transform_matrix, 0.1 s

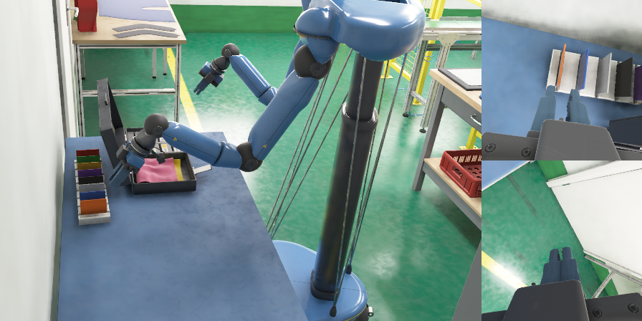R 522 -340 141, 57 0 -82, 82 0 57, 4. L 636 423 137, 53 22 -82, 39 -92 0, 19. Base. Camera 138 1868 1102, 7 -86 -50, -99 -12 8
right matrix: -0.002 0.820 0.572 0.522 1.000 0.001 0.003 -0.340 0.002 0.572 -0.820 0.141; gripper: 0.004
left matrix: 0.755 0.391 0.527 0.636 0.320 -0.920 0.224 0.423 0.572 -0.001 -0.820 0.137; gripper: 0.019
base: 0.000 0.000 0.000

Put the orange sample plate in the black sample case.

right matrix: -0.001 0.820 0.572 0.522 1.000 -0.001 0.004 -0.340 0.004 0.572 -0.820 0.141; gripper: 0.007
left matrix: 0.754 0.391 0.528 0.650 0.320 -0.920 0.224 0.430 0.573 0.000 -0.819 0.119
